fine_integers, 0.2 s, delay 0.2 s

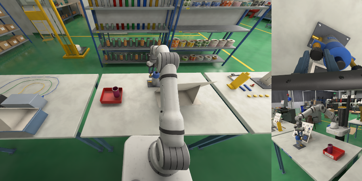R 762 -10 1035, 0 0 -100, 53 -85 0, 33. Base. Head 0 49. Camera 2 150 1604, 66 0 -75, 0 -100 0
76154,-980,103454,-30189,-8590,-87,3283,0,0,0,-17,8485

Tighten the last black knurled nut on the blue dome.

76184,-1020,103461,-23374,-20916,-68,4250,-6,6,-6,-21,8479
